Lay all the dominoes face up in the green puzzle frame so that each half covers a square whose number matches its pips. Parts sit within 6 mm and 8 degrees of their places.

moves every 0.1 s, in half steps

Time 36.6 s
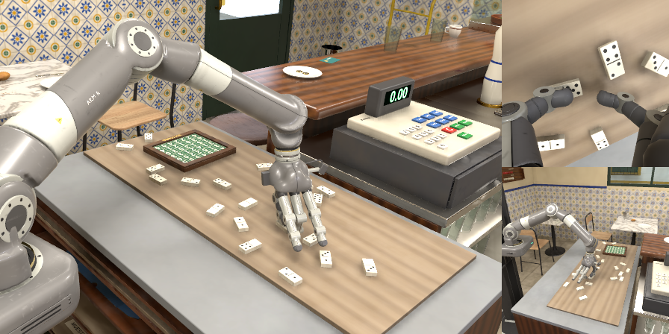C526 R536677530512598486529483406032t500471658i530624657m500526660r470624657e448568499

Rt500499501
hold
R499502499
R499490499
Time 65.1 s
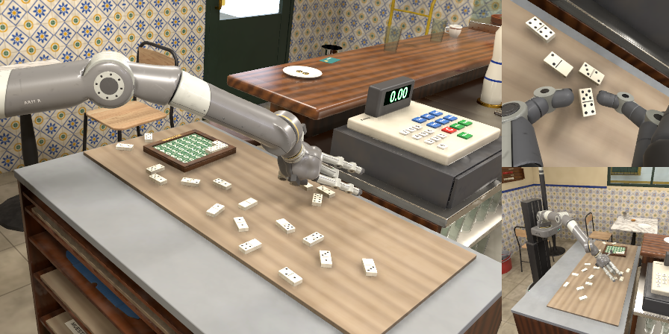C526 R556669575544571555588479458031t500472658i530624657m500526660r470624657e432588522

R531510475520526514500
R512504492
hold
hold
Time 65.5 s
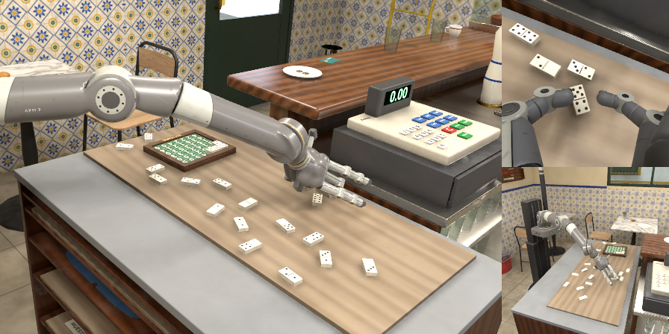C526 R559670573545570556585485450031t500472658i530624657m500526660r470624657e434595519

R499518501
R500536503
R500540503
R499530501500498500500
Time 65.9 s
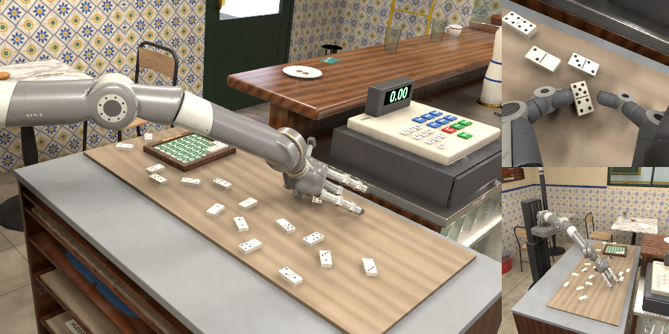C526 R559677573545570556586485451031t500472658i530624657m500526660r470624657e434600519

R500518500
R500510500
R500504500
hold
Rt500504500m500496500
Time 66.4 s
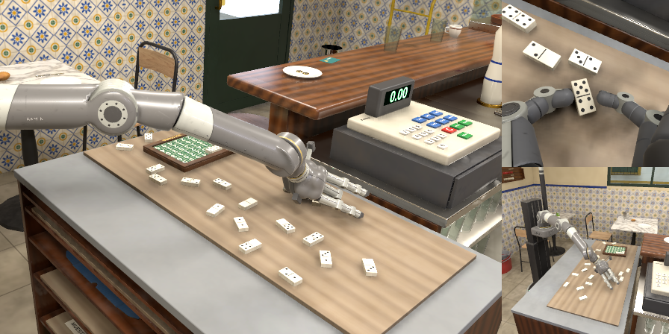C526 R559679573544570556586485451031t500472658i530624657m500526660r470624657e435603519

Rt500507500m500493500
Rt500502500i500498502m500497499r500499501
Rt500501500i500501500m500498500r500501500
Rt500502500m500495500
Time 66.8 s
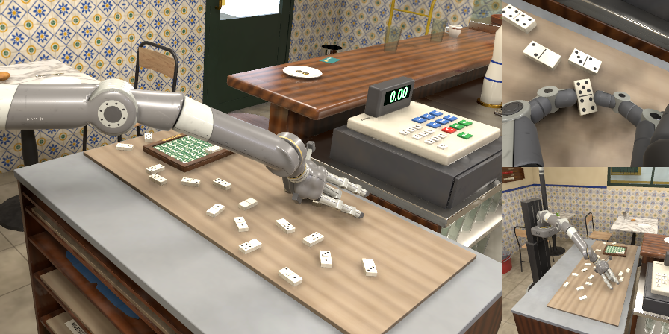C526 R559679573544570556586485451023t500476658i530624657m500521659r470624657e435603519

Rt500503500m500496500
Rt500504500m500495500
Rt500500499m500499499
Rt500501498i500498501m500496498r500499501
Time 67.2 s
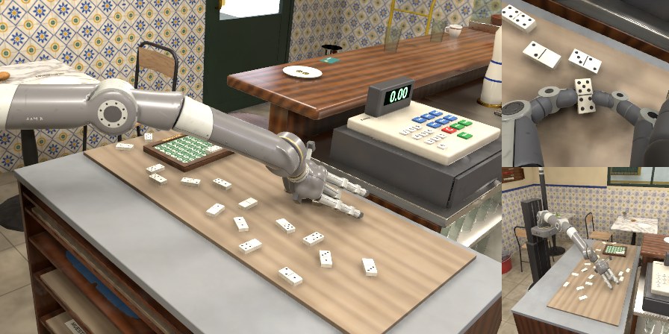C526 R559679573544570556586485451019t500477658i530624658m500519660r470623659e434602519

Rt500501499i500495504m500497498r500496503
Rt500502499i500495504m500497499r500495504
Ri500498502
Rr500495504
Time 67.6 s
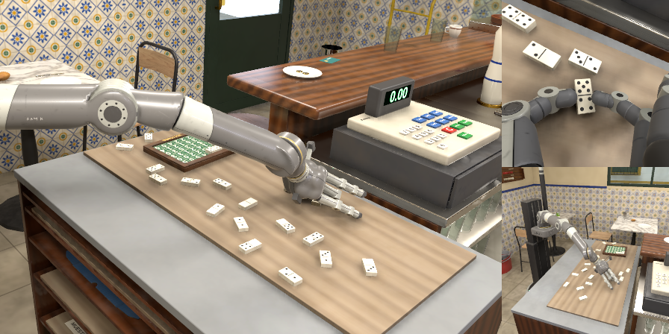C526 R559679573544570556586485451019t500477658i530615665m500519660r470618662e434603519

Rr500495504
hold
hold
R500490500
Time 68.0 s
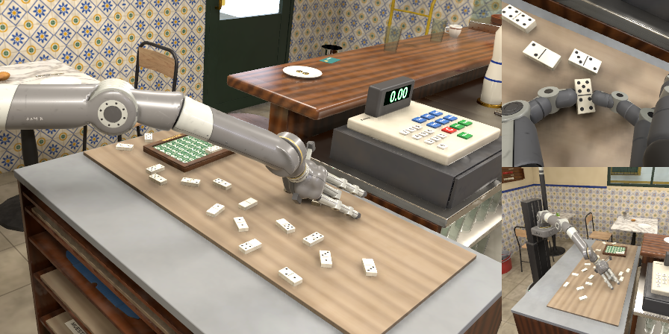C526 R559679573544570556586485451019t500477658i530616664m500519660r470614666e434602519

R497476503499498499500
R483466507488488495500
R464466516473476494500
R442474528458462492500
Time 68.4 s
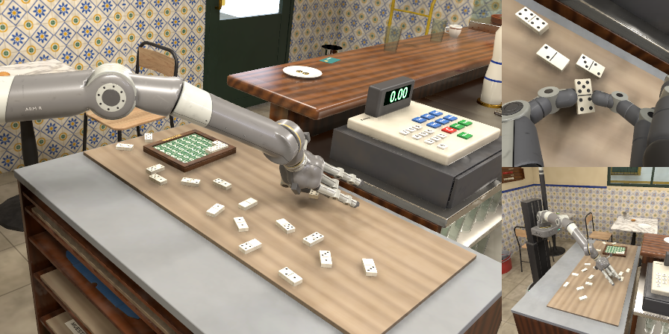C526 R556674574543573554588479458018t500477658i530616664m500519660r470614666e433593522

R424486535448448490500
R418490538445438490500
R419494535447436494500
R419498535449434500500i500499500m500496498r500499501
